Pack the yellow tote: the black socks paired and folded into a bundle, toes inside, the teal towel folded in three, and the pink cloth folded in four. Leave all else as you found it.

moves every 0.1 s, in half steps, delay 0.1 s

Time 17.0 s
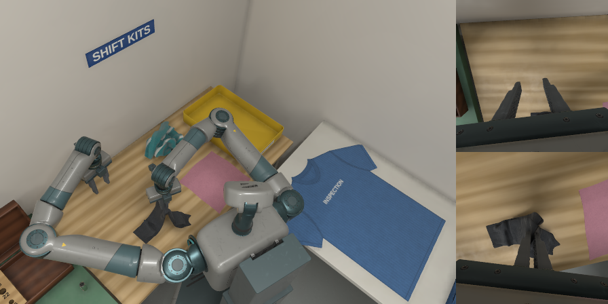C553 R471838426496600508589500547007e523774490 L405829437500600500556500583051e386778356

R529378551529510513500
R527378554529510513500e551390482
R530380558529510513500e568372476
R536386572528514512500e583384483
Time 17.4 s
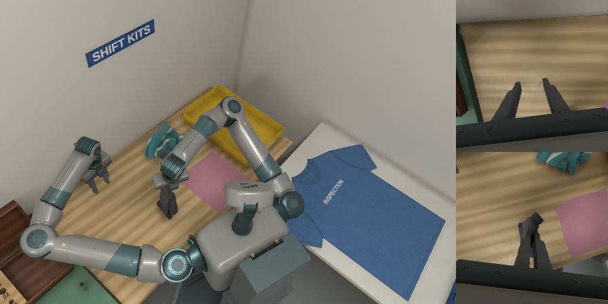C553 R476816436490596526591499541007e530754488 L405829437500600500556500583051e386778356

R546398586524518511500e601396492
R558424610514524507500e614428513
R567448626507528505500e619462536
R573472639501530503500e614502556
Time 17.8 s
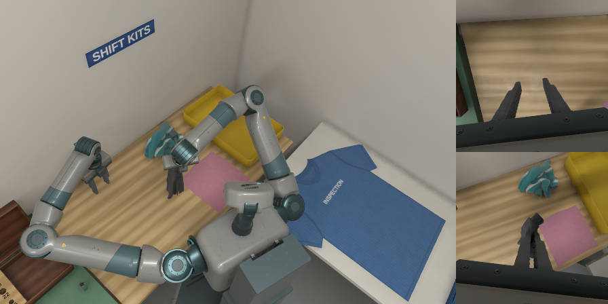C553 R484800452488591539595500530007e548735486 L405829437500600500556500583051e386778356

R574486643497532501500e608524560
R576494644498532499500e608522549
R576494644498534499500e609508533
R577492642498534499500e603510526
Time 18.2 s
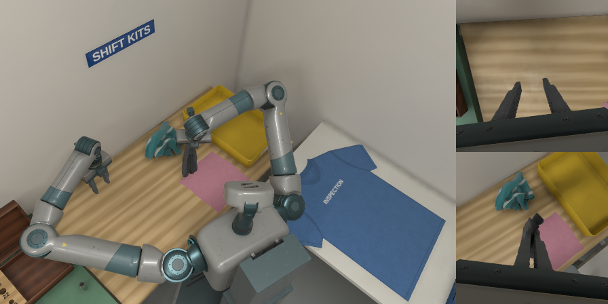C553 R496797478495592539599501511007e569736496 L405829438500600500556500583051e386778356

R577492642498534499500e592520527
R578494645501532498500
R577496647501532498500e573520516
R576494644503532499500e566508507
